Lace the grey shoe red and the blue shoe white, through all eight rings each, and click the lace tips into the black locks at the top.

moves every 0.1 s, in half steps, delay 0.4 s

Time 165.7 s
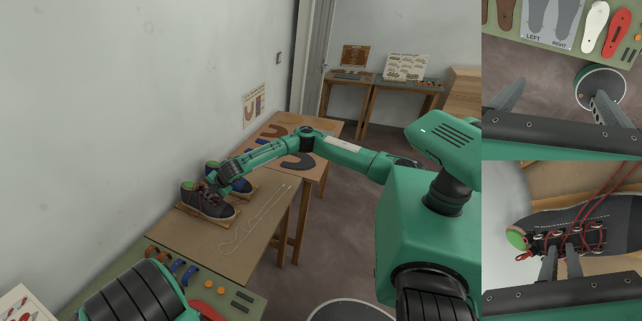C533 R466679456446580528571560464014e575627488 L481617278501600500540500592110e548597225

R493496481
R499498494
hold
R502498501
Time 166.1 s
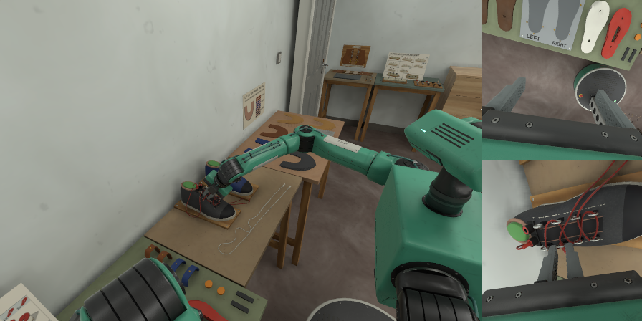C533 R465677451446580528571560463014e572627486 L481617278501600500540500592110e548597225

hold
R500500500506502499500e491492488
R498506500516504492500e476486469
R496510499526506487500
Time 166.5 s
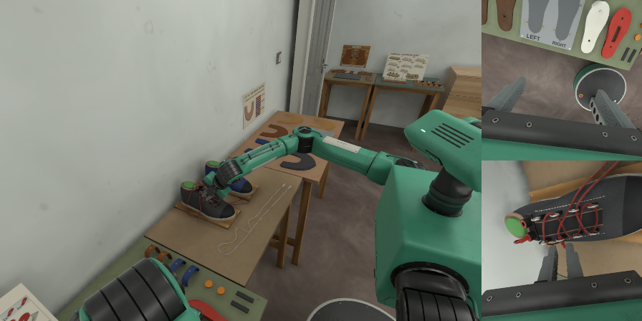C533 R464677450446580528571560463014e572627485 L481617278501600500540500592110e548597225

R496512499530508486500
R495512503522506490500
R494512510513504495500
R497510511
